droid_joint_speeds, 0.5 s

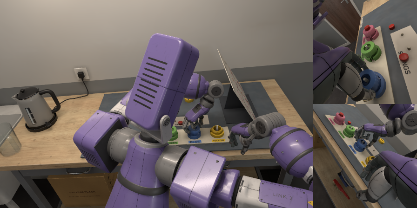R joints 133 87 -95 138 102 -60 -7, 361 -202 126, 1 0 -100, 54 84 0, 32, tips 15 23 125, 23 70 126, 7 70 126, -10 40 66. L joints 125 8 -103 77 119 -112 -149, 442 31 69, -1 -1 -100, 79 -61 0, 47, tips 17 -15 125, 24 -77 125, 6 -77 125, -10 -43 56. Torso joints 411. Base. Camera -308 -353 855, 63 50 -59, 54 -83 -12

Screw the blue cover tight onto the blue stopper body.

[0.01, 0.00, 0.00, 0.00, 0.00, 0.00, 0.00, 0.66, 0.000, 0.000, 0.000, 0.000, 0.000, 0.000, 0.000, 0.000, 0.000, 0.000, 0.000, 0.000, -0.01, 0.09, 0.01, -0.08, 0.23, 0.12, 0.46, 0.39, 0.000, 0.020, 0.001, 0.001, -0.015, 0.001, 0.000, -0.016, 0.001, 0.000, 0.002, 0.005, -0.002, 0.000, 0.000, 0.000]
